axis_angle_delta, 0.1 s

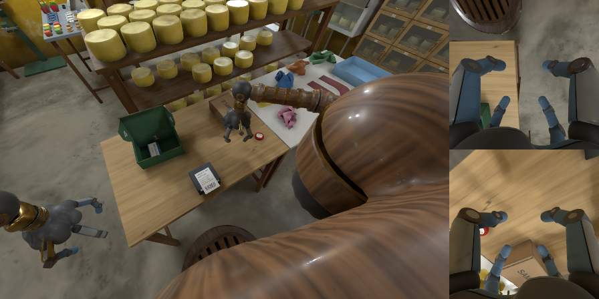R 541 -393 106, 4 0 -100, 96 29 4, 99, tips 0 -60 178, 59 0 179, 1 59 178, -59 0 179. L 420 329 177, 0 -1 -100, -71 71 0, 108, tips 0 64 178, 64 0 179, 0 -64 179, -64 0 179. Base. Camera 95 -38 814, 46 -29 -84, -53 -85 0

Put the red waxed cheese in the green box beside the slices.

right position: -2.3 -5.7 -0.1; rotation: -0.02 0.36 -0.93 3.5; gripper: 10.0; index: 0.0 0.0 0.0; middle: -0.1 0.1 0.0; ring: 0.0 0.0 0.0
left position: 0.0 0.0 0.0; rotation: 0.94 -0.35 -0.02 0.1; gripper: 10.9; thumb: 0.0 0.0 0.0; index: 0.0 0.0 0.0; middle: 0.0 0.0 0.0; ring: 0.0 0.0 0.0
base: 0.0 0.0 0.0
